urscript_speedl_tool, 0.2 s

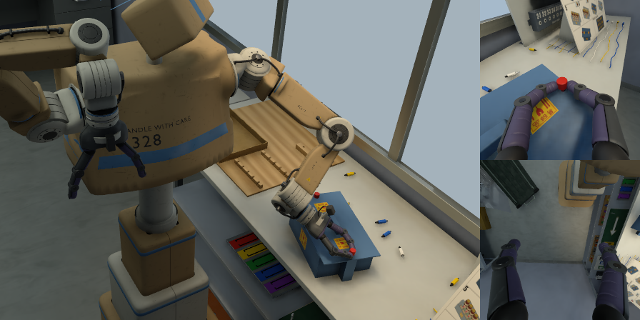R -218 711 861, 0 100 0, 85 0 53, 126, tips 0 -74 146, 0 74 147. L 398 1113 1099, 81 43 -39, -44 0 -90, 12, tips 0 19 145, 0 -10 145. Base. Camera 1222, 4 59 80, 100 -7 0

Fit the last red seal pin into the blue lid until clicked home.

speedl(in_tool([0.000, 0.000, 0.000, 0.00, 0.00, 0.00]), a=5) # right
rq_move(0) # right
set_thumb([0.000, 0.000, 0.000]) # right
set_index([0.000, 0.000, 0.000]) # right
speedl(in_tool([-0.005, 0.002, 0.008, 0.00, 0.00, 0.00]), a=5) # left
rq_move(255) # left
set_thumb([0.000, -0.022, -0.006]) # left
set_index([0.000, 0.029, -0.015]) # left
set_base([0.000, 0.000, 0.00])
